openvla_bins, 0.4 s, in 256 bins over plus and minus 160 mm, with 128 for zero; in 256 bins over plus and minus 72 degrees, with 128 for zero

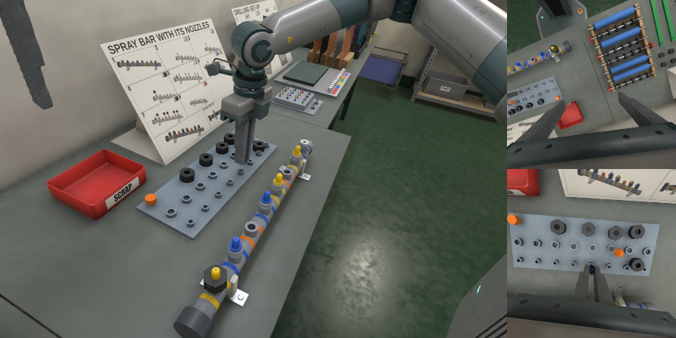R -27 -30 700, -10 78 61, 53 -48 70, 12. L -272 -49 264, -10 78 61, -63 43 -65, 128. Base. Camera 470, 10 -78 -61

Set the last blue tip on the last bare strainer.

176 84 113 128 128 128 0 128 128 128 128 128 128 255 128 128 128
